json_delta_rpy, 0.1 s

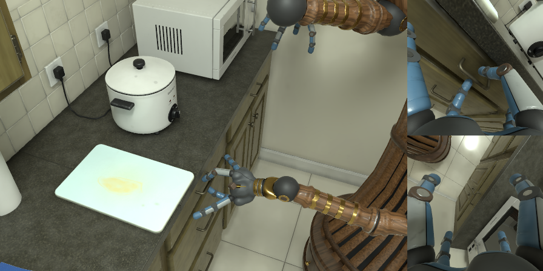R 291 -526 1119, 22 -4 -98, 55 -82 15, 195, tips 0 -110 179, 109 0 179, 0 109 179, -109 0 179. L 766 -181 821, 67 -67 -33, 23 -23 95, 28, tips 0 24 179, 146 0 157, 0 -24 179, -146 0 157. Camera 1132 694 1896, -28 -69 -67, -93 38 -1

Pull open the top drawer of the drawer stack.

{"left": {"thumb": {"thumb_x": 0.0, "thumb_y": -1.9, "thumb_z": 0.0}, "middle": {"middle_x": 0.0, "middle_y": 2.2, "middle_z": -0.1}}}
